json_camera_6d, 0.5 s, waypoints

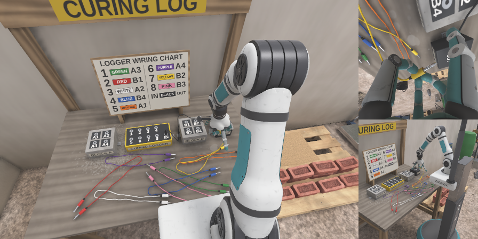R 220 67 916, 21 59 78, 87 -47 12, 11, tips 0 -14 132, 90 -30 145, 7 11 131, -8 12 132, -100 -32 140. Base. Camera 896, 0 -65 -76
{"arm": {"position": [0.220, 0.067, 0.916], "rotation": [-0.439, -0.654, 0.616, 0.873, -0.473, 0.121], "gripper": 0.011, "thumb": [0.000, -0.014, 0.132], "index": [0.090, -0.030, 0.145], "middle": [0.007, 0.011, 0.131], "ring": [-0.008, 0.012, 0.132], "little": [-0.100, -0.032, 0.140]}, "base": [0.000, 0.000, 0.000]}

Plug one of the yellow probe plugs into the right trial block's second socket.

{"arm": {"position": [0.225, 0.059, 0.933], "rotation": [-0.858, -0.131, 0.497, 0.362, -0.841, 0.403], "gripper": 0.000, "thumb": [0.000, -0.007, 0.128], "index": [0.090, -0.030, 0.145], "middle": [0.006, 0.008, 0.129], "ring": [-0.005, 0.007, 0.128], "little": [-0.100, -0.032, 0.140]}, "base": [0.000, 0.000, 0.000]}
